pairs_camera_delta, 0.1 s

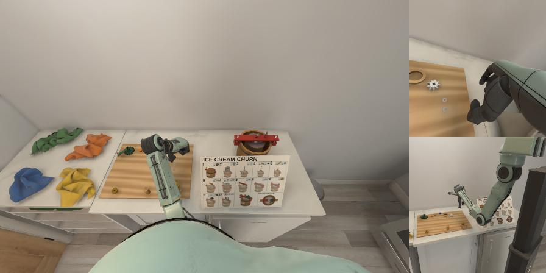R -141 99 865, 3 66 76, 60 -62 51, 30, tips 21 22 129, 22 90 130, 8 52 89, -13 48 79. Base. Head -25 49. Camera 872, 0 -66 -75

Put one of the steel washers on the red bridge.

position x=-32 y=+31 z=+23 rotation rx=+0.0 ry=+0.9 rz=+2.5 grip=+1 thumb thumb_x=+0 thumb_y=+0 thumb_z=+0 index index_x=+0 index_y=+0 index_z=+0 middle middle_x=+0 middle_y=+0 middle_z=+0 ring ring_x=+0 ring_y=+0 ring_z=+0 | base forward=+0 left=+0 turn_left=+0.0 | head pan=+0.1 tilt=+0.0
